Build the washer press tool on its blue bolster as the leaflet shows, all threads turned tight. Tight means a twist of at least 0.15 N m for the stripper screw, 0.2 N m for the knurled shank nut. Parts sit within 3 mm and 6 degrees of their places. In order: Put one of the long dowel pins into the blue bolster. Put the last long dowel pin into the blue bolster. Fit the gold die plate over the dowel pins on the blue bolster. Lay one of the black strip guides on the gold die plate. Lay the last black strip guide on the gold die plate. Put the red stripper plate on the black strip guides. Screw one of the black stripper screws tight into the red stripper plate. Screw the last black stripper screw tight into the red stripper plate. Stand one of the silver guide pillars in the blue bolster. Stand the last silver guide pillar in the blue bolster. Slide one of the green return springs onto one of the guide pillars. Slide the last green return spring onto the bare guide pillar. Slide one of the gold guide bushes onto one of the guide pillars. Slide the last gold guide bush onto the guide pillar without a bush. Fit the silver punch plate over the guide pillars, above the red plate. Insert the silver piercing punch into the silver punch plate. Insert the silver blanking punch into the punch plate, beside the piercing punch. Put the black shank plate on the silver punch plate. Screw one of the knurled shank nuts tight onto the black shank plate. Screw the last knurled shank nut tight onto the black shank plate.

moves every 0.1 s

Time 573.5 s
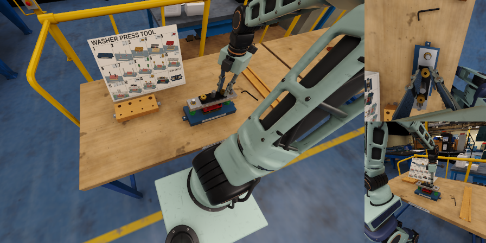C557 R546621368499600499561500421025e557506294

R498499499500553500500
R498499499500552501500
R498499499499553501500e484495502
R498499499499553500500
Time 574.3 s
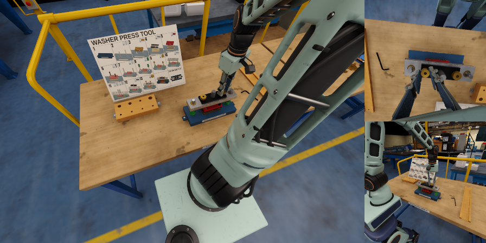C557 R546621368499600500419499442025e544502295

R498499500500550501500
R498499500500542500500
R498499500499531500500
R499499500499516500500
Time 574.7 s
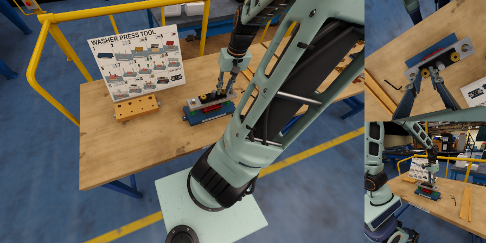C557 R546621368499600500400499494025e540501295

R499499500500505500500
hold
hold
R499499500500485500510
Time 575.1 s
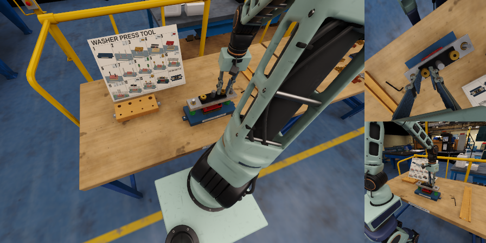C557 R546621368499600500400499494025e540501295

R499499500500469500509
R499499500500456500500
R500500500500450500500
R500501500500447500500
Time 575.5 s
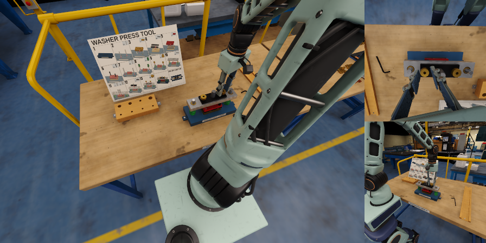C557 R545620368499600500426499433034e541502295

R500501500500447500500
R500500500500447500500e511503498
R501500500501447500500
R501500500501447500500
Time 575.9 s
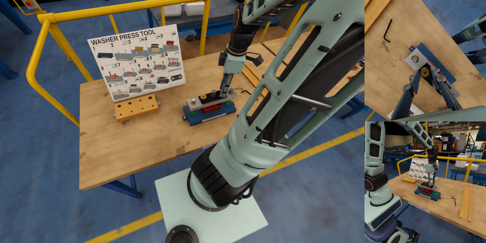C557 R546620368499600500497500400034e545502295

R500500500500446500500e514503499
R500500500500447500500
R500500500500447500500e517505498
R500500500500446499500
